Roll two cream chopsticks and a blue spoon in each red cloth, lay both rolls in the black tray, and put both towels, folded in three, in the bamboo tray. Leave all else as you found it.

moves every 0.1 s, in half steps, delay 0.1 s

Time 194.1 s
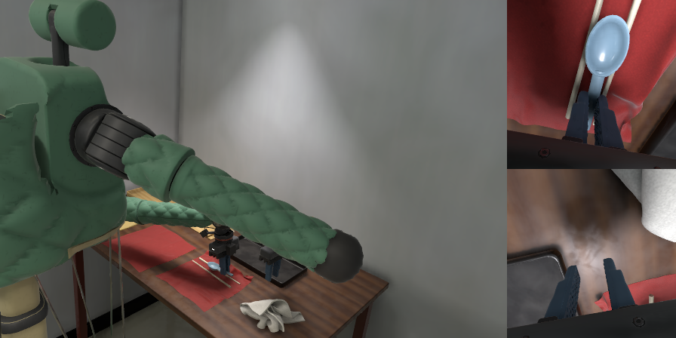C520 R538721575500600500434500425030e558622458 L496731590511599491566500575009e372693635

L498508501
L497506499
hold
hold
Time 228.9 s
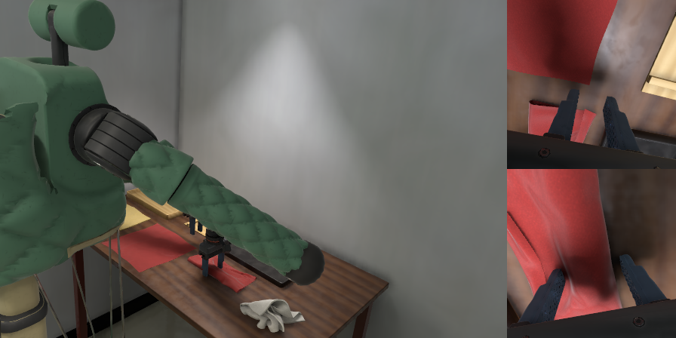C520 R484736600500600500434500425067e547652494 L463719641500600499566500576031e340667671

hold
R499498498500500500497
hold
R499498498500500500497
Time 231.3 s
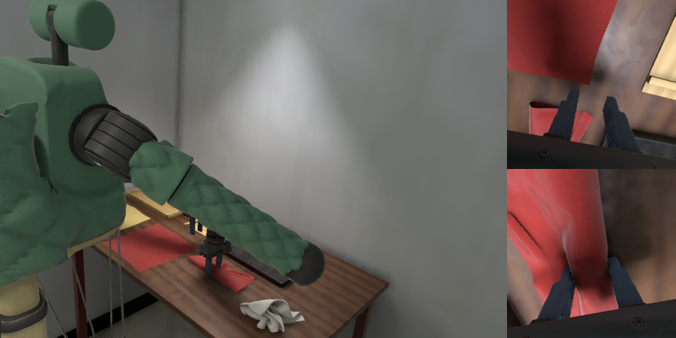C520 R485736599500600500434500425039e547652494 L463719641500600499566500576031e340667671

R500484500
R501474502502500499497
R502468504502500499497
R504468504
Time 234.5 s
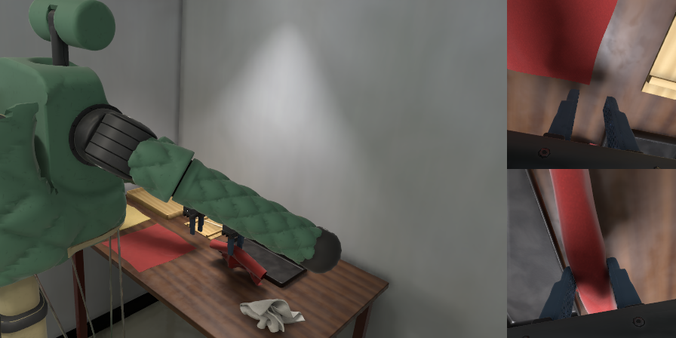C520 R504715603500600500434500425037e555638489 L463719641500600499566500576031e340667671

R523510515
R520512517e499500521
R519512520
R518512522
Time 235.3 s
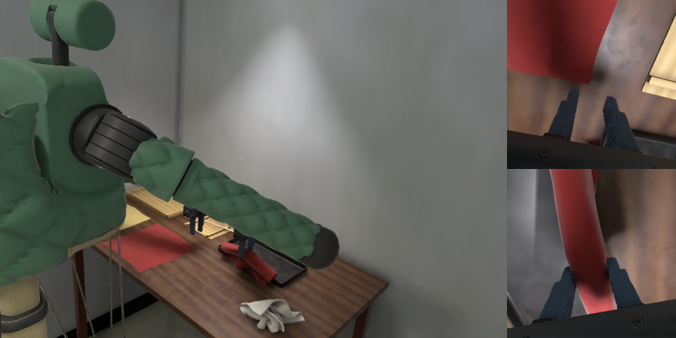C520 R515722611500600500434500425037e554639494 L463719641500600499566500576031e340667671

R516508523
R517506521
R515504517
R509500513
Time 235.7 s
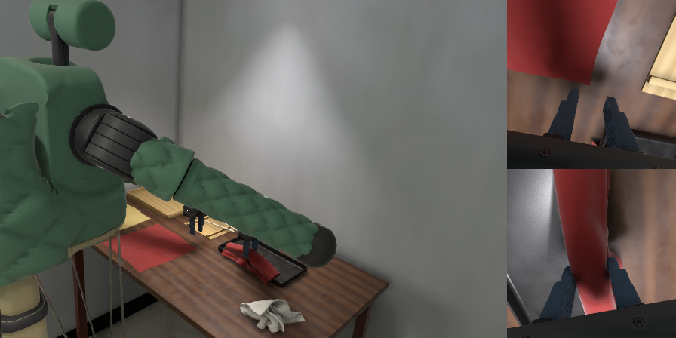C520 R519725616500600500434500425037e553640498 L463719641500600499566500576031e340667671

R507500510
R503498505
hold
hold
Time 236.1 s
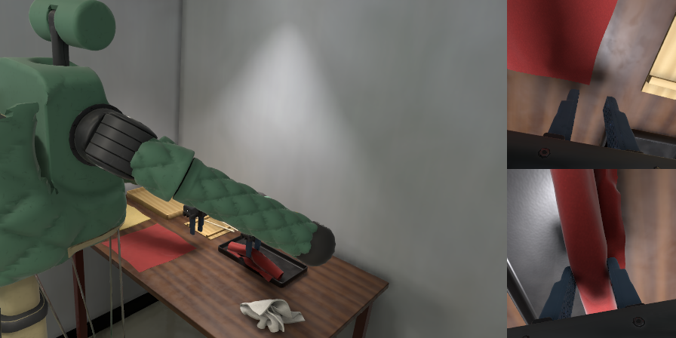C520 R521725618500600500434500425037e553640500 L463719641500600499566500576031e340667671

hold
hold
hold
hold
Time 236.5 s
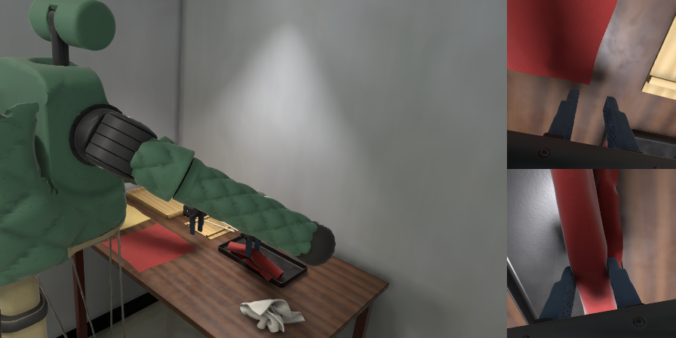C520 R521725618501600500434500425037e553640500 L463719641500600499566500576031e340667671

hold
hold
R500502500
R501508502
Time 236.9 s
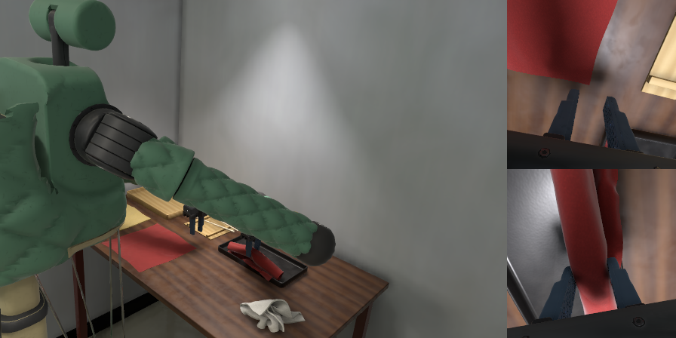C520 R521725618501600500434500425037e553640500 L463719641500600499566500576031e340667671

R502514504
R505518506
R506520508
R507518510
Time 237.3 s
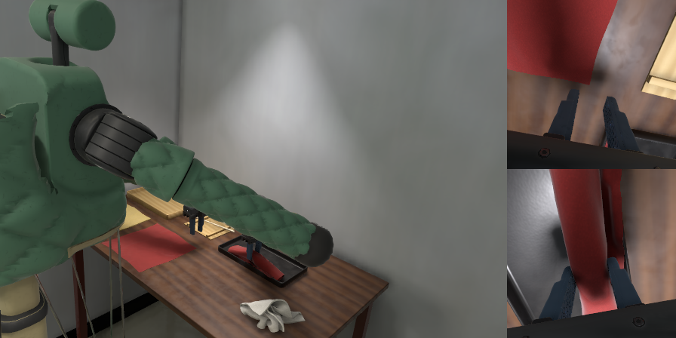C520 R522730620500600500434500425037e552642501 L463719641500600499566500576031e340667671

R508516512
R508512512
R511508513
R512504514
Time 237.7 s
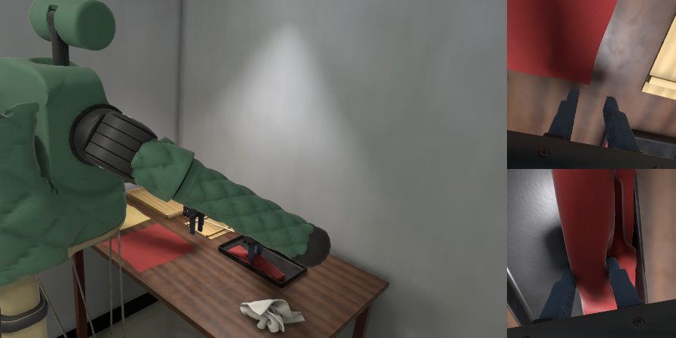C520 R524733622500600500434500425037e551643503 L463719641500600499566500576031e340667671

R512504516e495500527
R515504517
R515504517
R515504517
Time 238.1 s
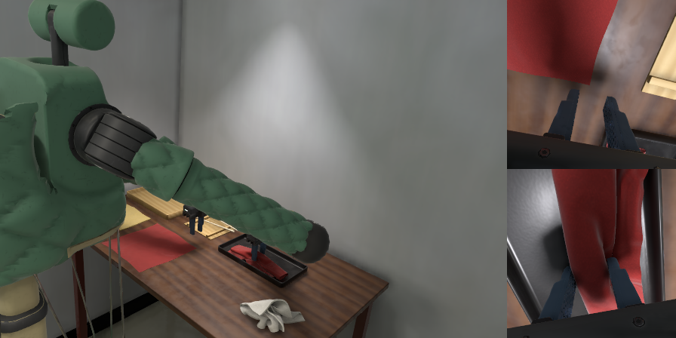C520 R528734626500600499434500425038e551643507 L462719641500600499566500576031e340667671

R515504517
R515506517
R514506515
R512506516
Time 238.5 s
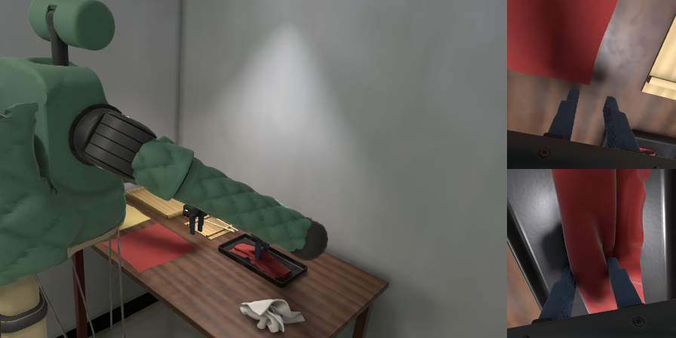C520 R531734630500600499434499425038e550643510 L462719641500600499566500576031e340667671

R511506513
R506506508
R504506503
hold
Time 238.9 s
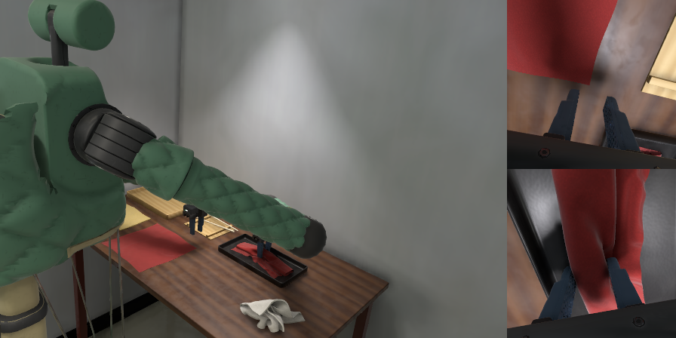C520 R533734632500600499434499425038e549643512 L463719641500600499566500576031e340667671

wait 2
R499502498
R498500496
R496500493
R493500490
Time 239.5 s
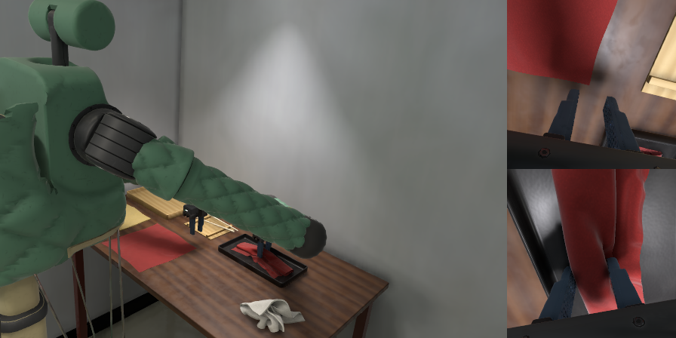C520 R533734632500600499434500425037e550643512 L463720641500600499566500576031e340667671

R490500489
R489500487
R489500487
R489500487
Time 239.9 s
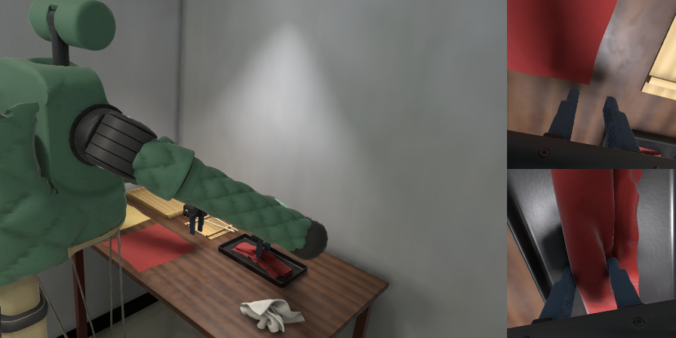C520 R532734631501600500434500425037e550643510 L463719641500600499566500576031e340667671

R488500488
R488500488
R490500489
R493500490
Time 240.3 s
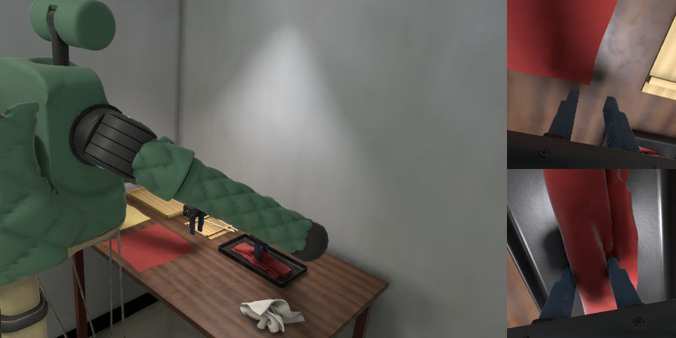C520 R530734629501600500434500425037e550643509 L463719641500600499566500576031e340667671

hold
hold
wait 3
R495500494
R491500491
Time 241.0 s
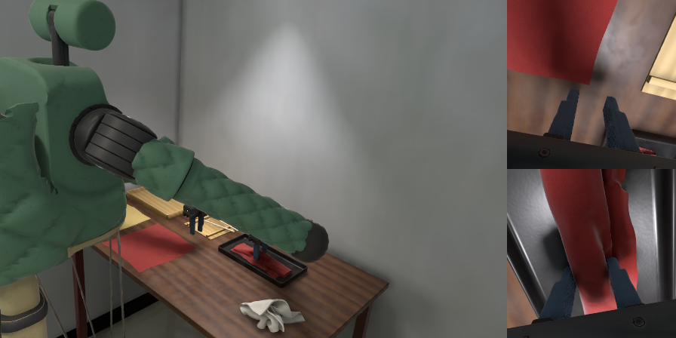C520 R529734628501600500434500425037e550643508 L463719641500600499566500576031e340667671

R490500489
R489500487
R488500486
R487500487
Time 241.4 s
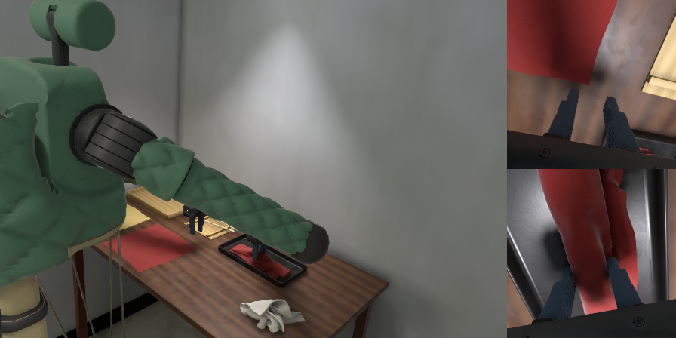C520 R528734626501600500434500425037e550643507 L463719641500600499566500576031e340667671

R487500487
R487500487
R489500487e499500503
R489500487e500498504
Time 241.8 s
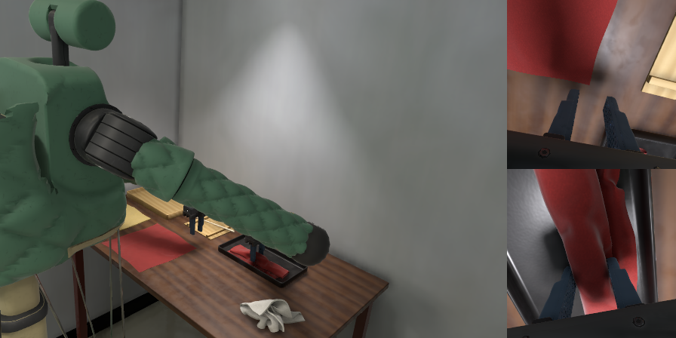C520 R526734624501600500434500425037e551643505 L463719641500600499566500576031e340667671

R488500486
R488500486
R489500487
R490500489
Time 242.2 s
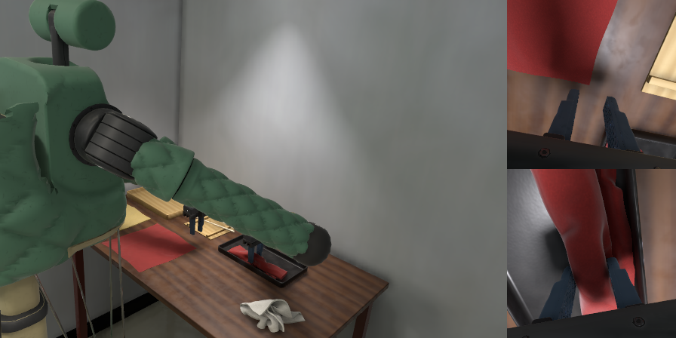C520 R524734621501600500434500425037e551643503 L463719641500600499566500576031e340667671

R491500491
R493500495
R496500496
hold
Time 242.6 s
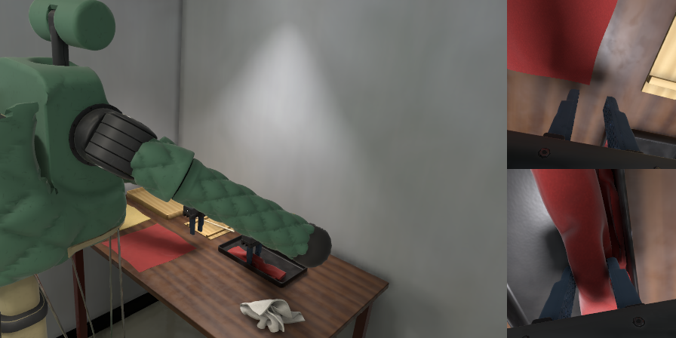C520 R522734620501600500434500425037e551643502 L463719641500600499566500576031e340667671

hold
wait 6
R497496499500500500509
R498494501
hold
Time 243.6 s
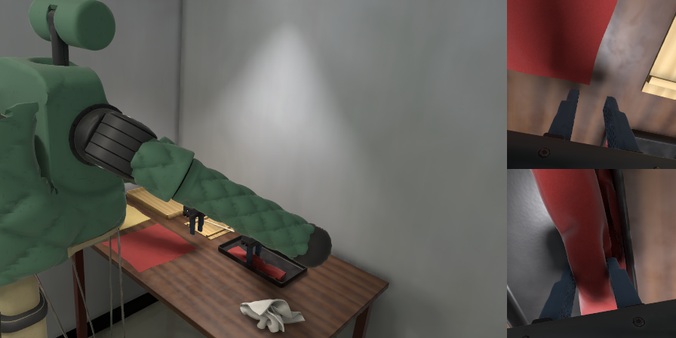C520 R522733620500600500434500425038e551643502 L463719641500600499566500576031e340667671

hold
hold
hold
hold
R500486500 L501498502
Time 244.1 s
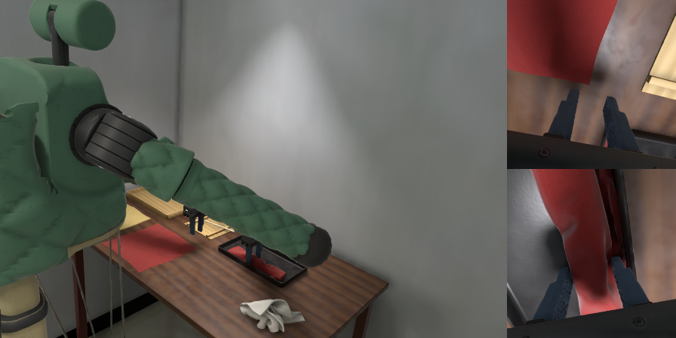C520 R522733620501600500434500425046e551643502 L463719641500600499566500576031e340667671

R500474500 L503498505
R497464499 L504498509
R497458499 L507498510500500500503
R500460500 L511498513
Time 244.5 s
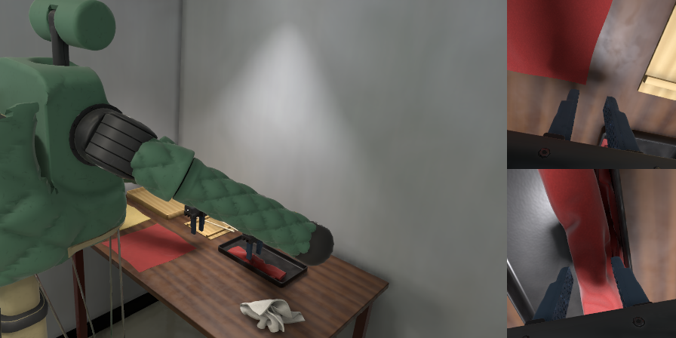C520 R522728620501600500434500425046e552641502 L464720642500600499566500576031e340667671

R501466502500500500503 L512500514499500498507
R502470508 L512500514497500495500
R501472515500500500506 L512498516497500495506
R502474521 L515498517496500496500
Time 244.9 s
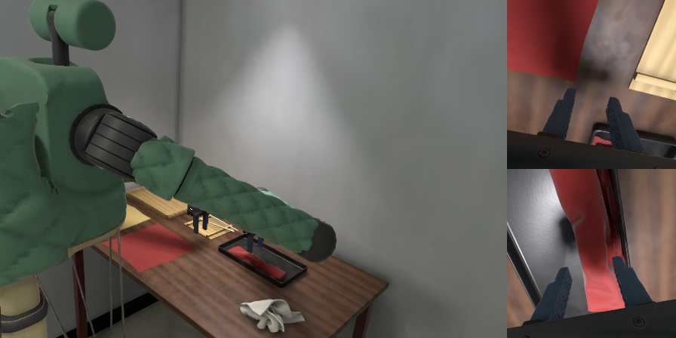C520 R523721622501600500434500425053e554638502 L467720646502600498566500576044e341666672

R504476527 L517500516495500494505
R505476533 L518500518496500493500
R503478538500500500505 L518500518497500495505
R506480544 L519500520496500496500
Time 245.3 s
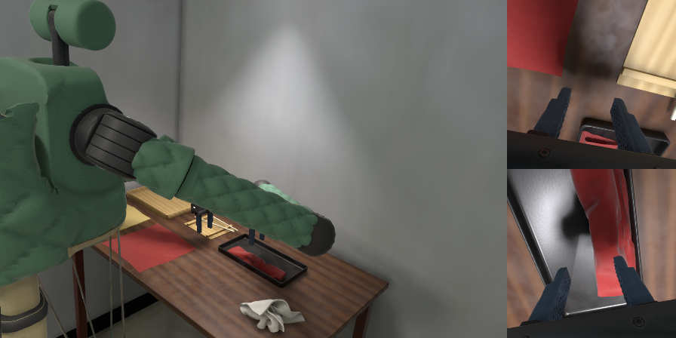C520 R524716628500600500434500425058e553637507 L471720650506600495566500576054e342666672

R506484548e490494556 L520500522496500496504
R506488548 L521500521497500495500
R506490544 L518500518497500495500
R504494536 L513498513
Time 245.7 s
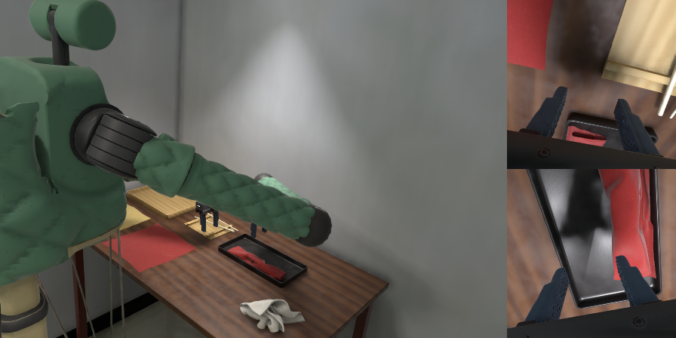C520 R526714639500600500434500425057e552635516 L476721654509599492566500575058e344666672

R504494527500500500503 L512498510499500498500
R502496513 L505498502499500498500
L499498498499500498503
hold
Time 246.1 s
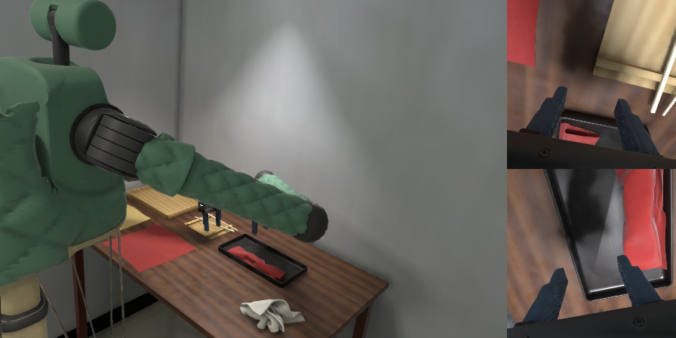C520 R527713644500600499434500425060e551635521 L478722656511599490566500575058e346666672

L499496498
hold
hold
hold
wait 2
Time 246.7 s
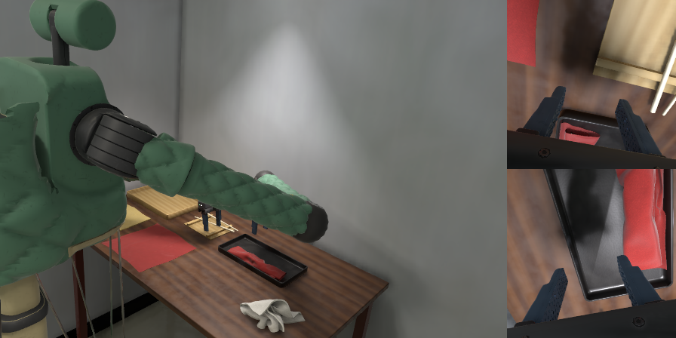C520 R527713644500600500434500425060e551635521 L478721656511599490566500575061e345666672

hold
L500498496
hold
L499498498
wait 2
L499496498e513522480
Le511548459
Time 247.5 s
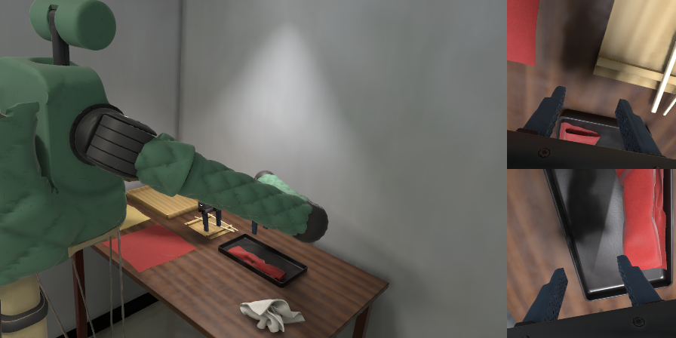C520 R527713644500600500434500425060e551635521 L478722656511599490566500575061e346666672

Le514560446
Le516558443
Le519556439
Le521554438
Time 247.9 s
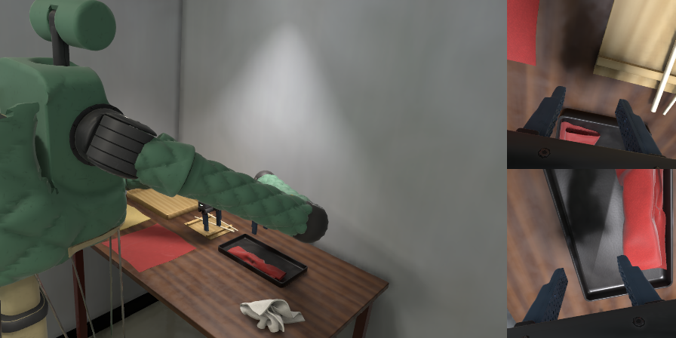C520 R527713644500600500434500425060e551636521 L478721656511599490566500575061e346678661

Le524552435
Le526548436
Le530546434
Le532544433
